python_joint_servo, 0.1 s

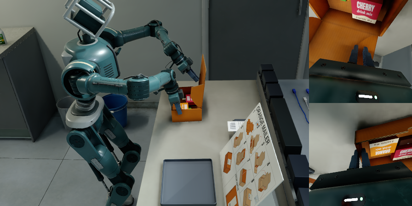R joints 98 27 -110 105 -100 68 -104, 462 -72 65, 22 2 -97, -9 100 0, 9. L joints 90 40 -93 111 53 -69 80, 543 109 151, 62 -13 -77, 3 99 -14, 16. Torso joints 411. Base. Camera 596 -1465 1001, -15 83 -53, 99 13 -9
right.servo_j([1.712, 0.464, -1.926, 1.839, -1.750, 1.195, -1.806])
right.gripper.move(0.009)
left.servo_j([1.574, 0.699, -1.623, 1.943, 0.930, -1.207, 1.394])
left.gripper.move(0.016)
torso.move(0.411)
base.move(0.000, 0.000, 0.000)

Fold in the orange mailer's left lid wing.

right.servo_j([1.706, 0.464, -1.928, 1.834, -1.743, 1.193, -1.814])
right.gripper.move(0.022)
left.servo_j([1.571, 0.713, -1.620, 2.006, 0.915, -1.240, 1.433])
left.gripper.move(0.056)
